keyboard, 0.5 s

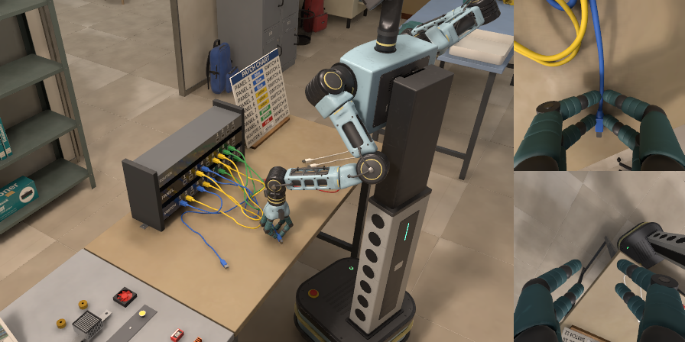R 596 989 1951, 0 100 0, 4 0 -100, 44, tips 19 -30 131, 19 30 131, -19 30 131, -19 -30 131. L 67 1205 1299, 1 100 -3, 93 0 37, 1, tips 19 12 126, 19 -6 124, -19 -11 126, -19 11 126. Base. Camera 1219, 0 59 81, 100 0 0

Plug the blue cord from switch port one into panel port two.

L> d1 r25 z41 thumb 0 31 14 index 0 -44 23 middle 0 -45 23 ring 0 45 23
